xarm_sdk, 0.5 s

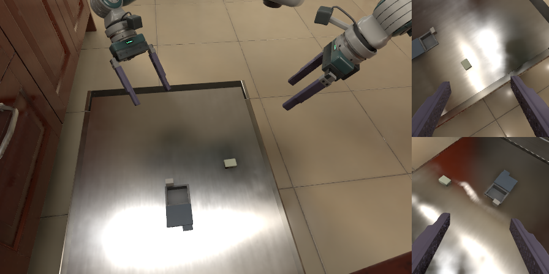R 167 -296 208, 60 34 -73, 53 -85 3, 80. L 263 24 272, -19 -44 -88, -89 46 -4, 80. Camera 661 -244 670, -59 11 -80, 14 99 4
right.set_servo_cartesian([166.6, -295.7, 208.2, 177.2, -43.4, 34.0])
right.set_gripper_position(850)
left.set_servo_cartesian([262.6, 24.0, 272.0, -177.1, -28.7, -118.7])
left.set_gripper_position(850)

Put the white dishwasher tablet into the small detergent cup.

right.set_servo_cartesian([166.8, -295.5, 157.3, 177.2, -43.3, 34.0])
left.set_servo_cartesian([262.4, 23.9, 221.6, -177.0, -28.6, -118.7])
